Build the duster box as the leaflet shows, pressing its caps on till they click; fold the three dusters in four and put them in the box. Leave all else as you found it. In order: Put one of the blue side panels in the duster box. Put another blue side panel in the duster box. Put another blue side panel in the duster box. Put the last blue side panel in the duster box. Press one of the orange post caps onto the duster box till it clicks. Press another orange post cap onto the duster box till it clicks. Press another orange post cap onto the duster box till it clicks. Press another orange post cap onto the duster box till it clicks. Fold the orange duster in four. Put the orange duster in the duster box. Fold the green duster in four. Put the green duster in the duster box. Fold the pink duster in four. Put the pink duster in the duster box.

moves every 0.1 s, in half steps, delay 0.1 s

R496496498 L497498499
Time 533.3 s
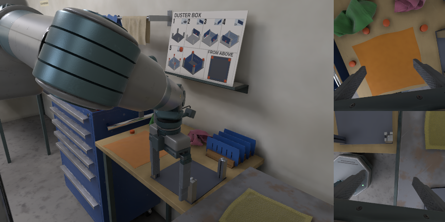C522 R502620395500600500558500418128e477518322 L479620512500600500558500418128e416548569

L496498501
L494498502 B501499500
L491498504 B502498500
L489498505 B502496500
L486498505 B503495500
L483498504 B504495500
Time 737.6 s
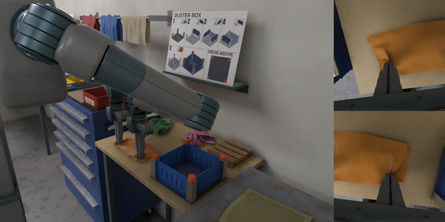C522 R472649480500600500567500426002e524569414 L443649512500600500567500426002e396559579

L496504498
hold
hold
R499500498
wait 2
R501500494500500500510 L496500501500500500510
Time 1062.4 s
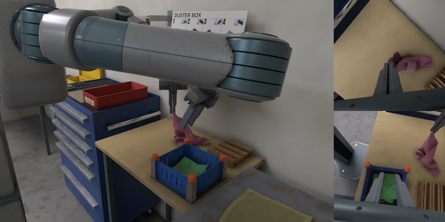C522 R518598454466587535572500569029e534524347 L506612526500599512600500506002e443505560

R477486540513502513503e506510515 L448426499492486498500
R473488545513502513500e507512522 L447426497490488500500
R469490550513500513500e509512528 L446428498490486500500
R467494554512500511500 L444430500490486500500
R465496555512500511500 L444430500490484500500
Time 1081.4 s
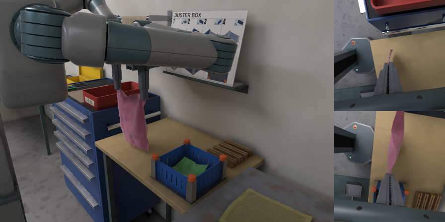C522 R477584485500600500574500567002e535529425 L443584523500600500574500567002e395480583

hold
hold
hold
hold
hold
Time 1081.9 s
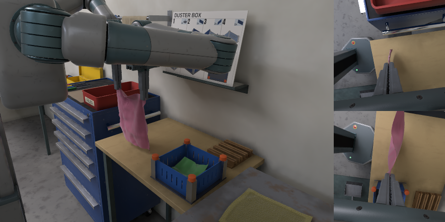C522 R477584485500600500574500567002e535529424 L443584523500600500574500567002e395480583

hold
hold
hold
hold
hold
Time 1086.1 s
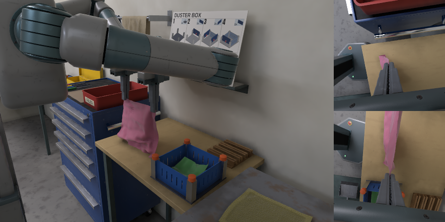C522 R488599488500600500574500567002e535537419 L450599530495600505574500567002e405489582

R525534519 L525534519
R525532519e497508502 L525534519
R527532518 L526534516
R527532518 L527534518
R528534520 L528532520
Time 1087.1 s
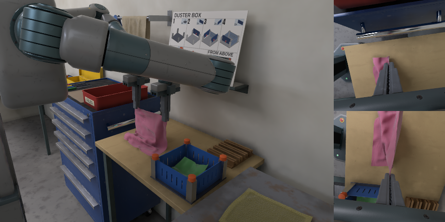C522 R500613498500600500574500567002e534543420 L462613539495600505574500568002e409503583

R532528522 L529526521
R528524520 L528524520
R524520517 L524522517
R519514514 L519514514
R513510508 L511510509
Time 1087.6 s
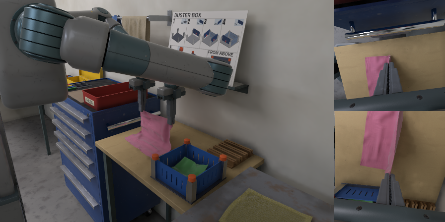C522 R506618502500600500574500567002e532545421 L468619544495600505574500567002e412507582

hold
hold
hold
R499498498
hold
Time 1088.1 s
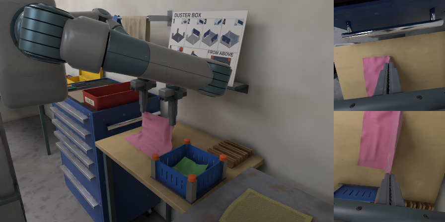C522 R507620503500600500574500567002e532545422 L470620545495600505574500567002e413508582

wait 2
R497500495501500497500 L498500497
R494502495 L495502493502500496500e503498498
R488506489504502495500 L490506490504502495500
R483510485505502494500 L485510486505502494500
R478514479507502493500 L479514480506502491500e490524507
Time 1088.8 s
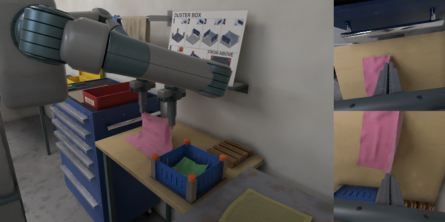C522 R506620503502600501574498567002e532546422 L469621544497600506574498567002e413508582

R474518476508502490500 L475518478508502490500e484540509
R471520476509502489500e499516484 L475520478509504489500e484542509
R471522476509504489500 L476522480509504489500
R474520476510504490500 L478520479509502489500
R474526476509502492500 L475524478509502489500
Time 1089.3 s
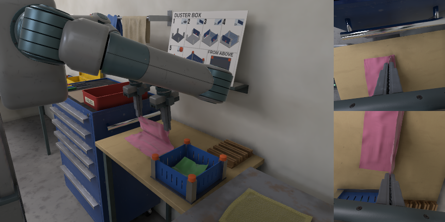C522 R501624498510599507575488565002e532549418 L464625540505599512575488565002e410513583

R474526476508502490500 L478526479508502490500
R475526478508502490500 L478526479508502490500
R475526478508502490500 L479526480508502490500
R475528478508502490500 L478526481508504490500
R476528480508502490500 L479528480508504490500
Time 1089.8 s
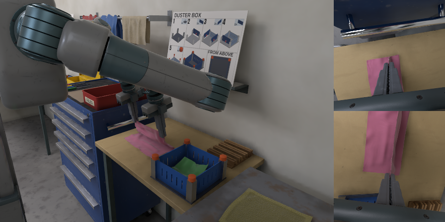C522 R496630494516598513575479563002e531555415 L460631536512598518575479563002e410520583

R476530480509502492500 L479530480509502492500e496552498
R476530480509502492500 L479530480509502492500e489562498
R479530480509504492500 L480532482509502492500e488564496
R478532479508502490500 L481532484508502490500
R479532480506502491500 L481532484506502491500
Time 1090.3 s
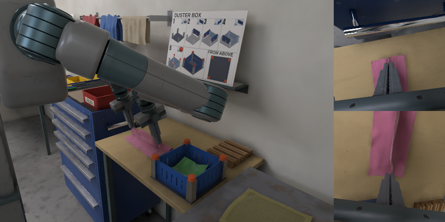C522 R491637490523596518575471560002e529561412 L456637533519595523574471560002e408531583

R480534482506502491500 L481534484506502491500
R483534485507502493500 L483534485507502493500
R485532486505502494500 L485532486505502494500
R487528487504502495500 L488528489504502495500
R490522490 L492522491
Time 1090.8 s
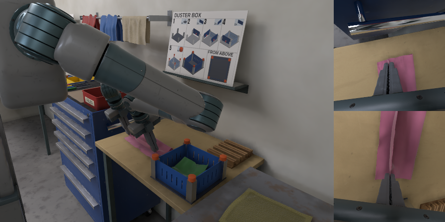C522 R488644487528593522574464557002e525568411 L452645530524593527573464558002e407542581

R493516493503500498500 L494516495503500498500
hold
R498504497502500499500 L498504497502500499500
hold
hold
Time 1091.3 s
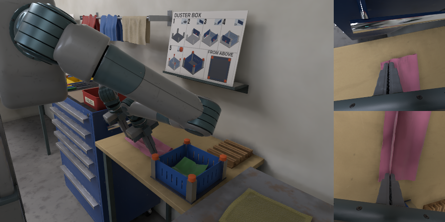C522 R487647486530593523573463557002e524571410 L452647529525592528573462557002e407546580

hold
R499498498500500500510 L497498499500500500504
R499498498500500500504
R499498498500500500509 L499496498500500500508
R499496498
L499496498
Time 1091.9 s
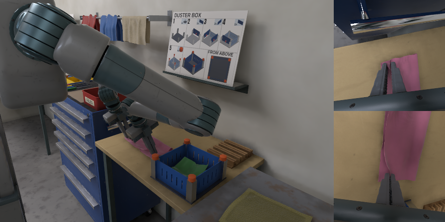C522 R487647486530593523573463557009e524571410 L451648529526593528573463557011e407546580

hold
hold
hold
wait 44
R498498497500500500510 L499498498500500500510
hold
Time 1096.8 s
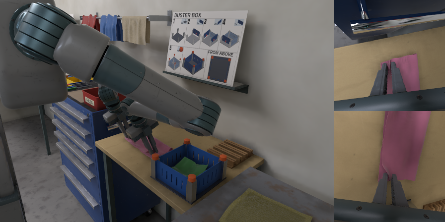C522 R487647486530593523573463557011e524571410 L451647529526593528573463557013e407545580

hold
L498496497
R499498498500500500506 L498496497500500500506
hold
R499496498
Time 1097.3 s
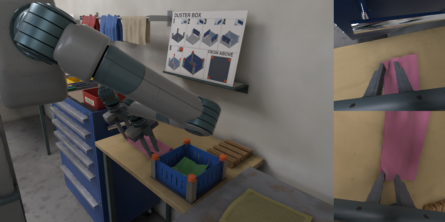C522 R487647486530593522573463557027e524571410 L451647529525593528573463557027e407545580

R496496498 L498496497
R495494496
R494492495 L495492496
R494488495 L494488495e504494499
R493482493 L490482492e506488501
R489478491502502499503 L489478491500502500503
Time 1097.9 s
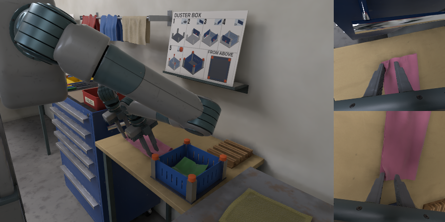C522 R486646485530593522573463557027e524571410 L451646529525593528573463557027e407545580

R487474492503506501500 L492474491499508503500e492484510
R488470493504512502500e502496506 L498470497498514504500e483480514
R487468499505522507500e500500507 L504468502495522506500e469472519
R489468502507528507503e496504508 L511468505494530509503e463468523
R489468505508534509500 L514468510492536510500
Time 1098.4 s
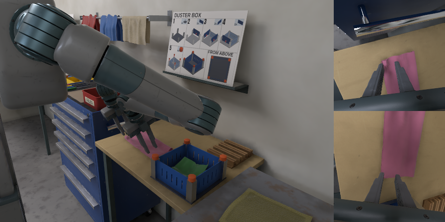C522 R484641484530593522577463551030e524570410 L450641528526593525578465552030e405541582

R489470505508536509500 L517468510492540510500
R489470505508538509500 L518468512491540511500
R492470506508538509504 L517470510492540513504e484442516
R491472508511538509500 L520472508492540513500
R490478510511538509500 L522476504492540513500
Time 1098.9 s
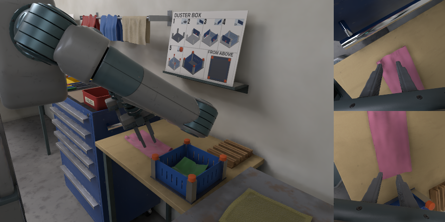C522 R482634486529593520590466527037e522573412 L453635530523596513592474530037e399530586

R487484513511536509500 L524482500491542511500e506462501
R487488516508536509504 L527488494491542511504e509478499
R484492519508538509500 L528492491491542511500e517482496
R484494519508538509503 L529494490492540513500
R482496520511538509500e475522517 L529494490492540513500
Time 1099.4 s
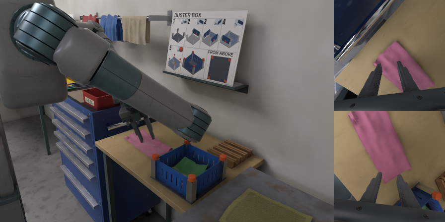C522 R480631489528594519596471500041e518578415 L458632531516599500599484503041e400523587

R484496519511538509500e484508519 L529494490492540513505
R485496520511538509500e493494525 L529494490491542511500
R485496520511538509504e498488528 L529496490491542511500
R485498520508536509500e501484530 L530498487491542511500
R483500521508536509500e500484532 L531498486491540511503
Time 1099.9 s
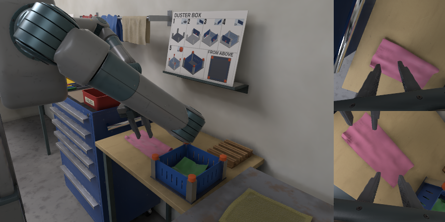C522 R476631494527595518593479471048e514580419 L465631529506599491596492474046e409518584

R483502524510538510500e492496527 L534502479491540511500
R483506524511538509503 L536506475492540513500
R482512527511538509500 L538512471492542513500
R483514528511538509500 L541514467492542510503
R484516530510538510500 L541516467492542510500
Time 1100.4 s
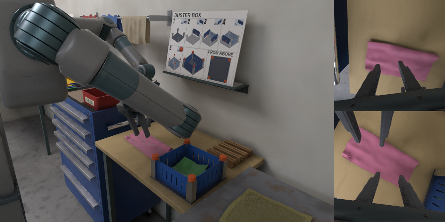C522 R473632499525595518583488445051e511581425 L472632526493598484585498448049e420518578

R484516530510536510503 L540516466491540511500
R485516527508534509500 L537514470492538510500
R486514522509530506500 L532512473492532510500
R488510518508522504500 L524508479495524506500
R491506511505516504500 L516506484496518505500
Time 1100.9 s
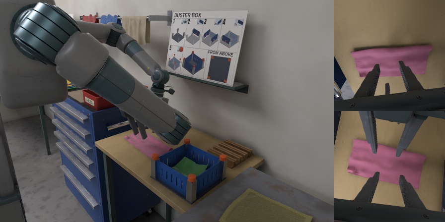C522 R470635505523596517566497425054e504587427 L481636519480596482567500426052e432525569

hold
hold
hold
L499500498
hold
hold
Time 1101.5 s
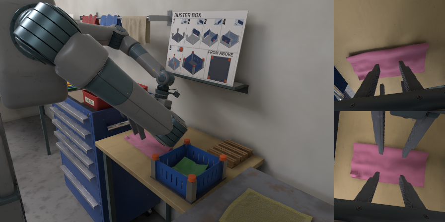C522 R469636507523596518561500421054e501589428 L483637518477596482561500421052e436528566

R499502498 L499502498
R499508498 L499508498
R499518498 L499516498
R499526498 L499524498
R501532497 L499532498
R499536498e498506489 L499538498
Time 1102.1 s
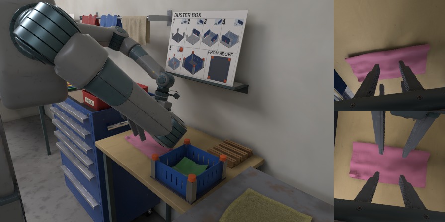C522 R469639507523596517561500421054e501590427 L483639518477596482561500421052e436529566

R499536498e499506491 L499536498
R499532498 L499532498
R501528497 L499526498
R499522498 L499522498
R499518498 L499518498
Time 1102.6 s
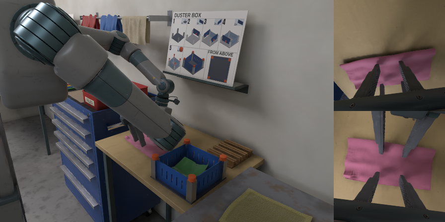C522 R469646507523596517561500421054e500592425 L483647518477596482561500421052e436535564

R499514498 L498514497
R498510497 L499508498
R498506497 L499506498
hold
hold
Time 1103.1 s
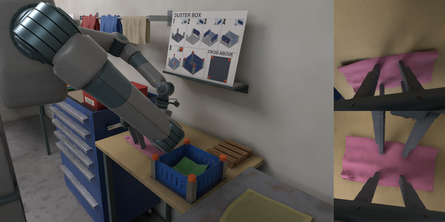C522 R469649507523596518561500421054e499593425 L483649518477596482561500421052e437537563

R499504498500500500490 L499506498500500500492
R499504498500500500490
hold
R499504496500500500503
R501504497500500500493 L499504498500500500493
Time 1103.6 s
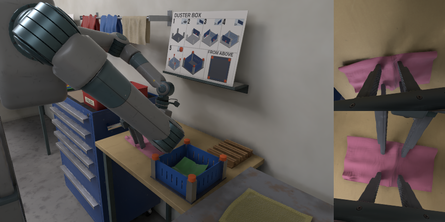C522 R469649507523596518561500421044e499593425 L483649518477596482561500421044e437537563

R501504497500500500490
hold
hold
R499504498498500501493 L497506499500500500492
hold
